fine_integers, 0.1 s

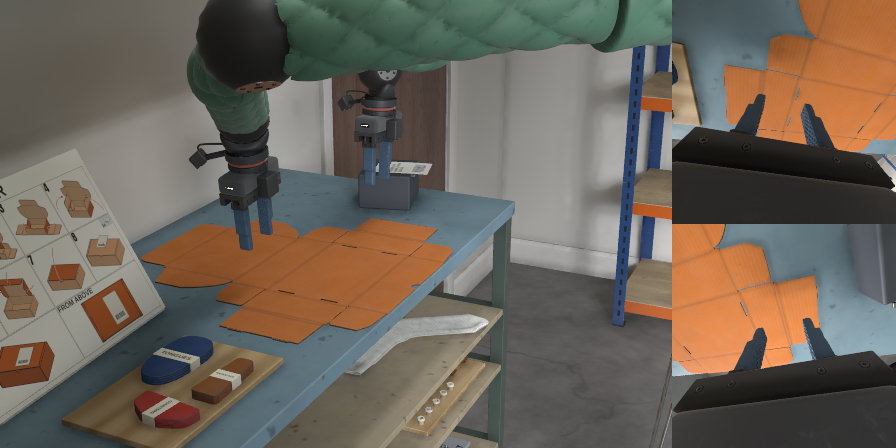R 832 -33 117, -3 9 -100, 22 -97 -9, 52. L 776 348 122, 2 -10 -100, 22 -97 10, 51. Base. Camera -385 1430 724, 63 -69 -35, -75 -67 -2
83237,-3267,11652,-30318,-3373,242,5171,77578,34774,12208,30249,3439,152,5103,0,0,0

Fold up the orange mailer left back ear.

85783,-734,11667,-30230,-3634,195,5171,77384,35128,11685,30153,3545,153,5103,-9,0,1
